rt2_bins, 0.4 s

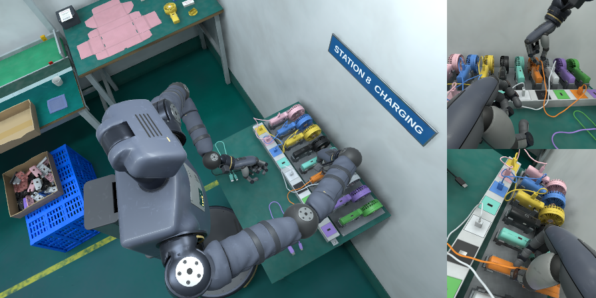R 588 68 106, -7 -21 -98, -6 98 -21, 0, tips 16 33 125, 19 46 122, 6 45 63, -10 43 56, -22 42 51. L 345 105 109, 39 -60 -70, -91 -39 -18, 11, tips 17 -28 107, 18 -66 108, 7 -44 74, -10 -40 66, -21 -39 60. Base. Camera 234 -307 1224, -1 47 -88, 96 -25 -14

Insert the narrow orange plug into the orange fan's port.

0 128 128 127 128 128 132 255 128 128 128 128 128 128 128 128 128 128 128 128 128 128 128 128 128 128 128 128 128 227 128 128 128 128 128 128 128 128 128 128 128 128 128 128 128 128 128 128
